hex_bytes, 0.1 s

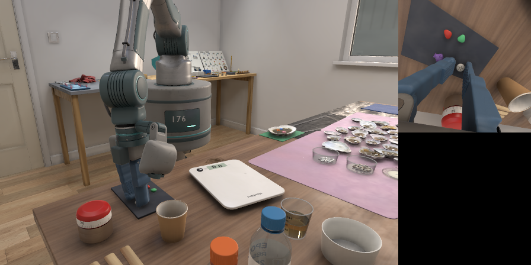R -132 328 526, 8 99 -7, 76 -11 -64, 21. Base. Camera 346, 0 31 95, 100 0 0

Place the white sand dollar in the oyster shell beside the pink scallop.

80E7E88007FF81A712C43800800800
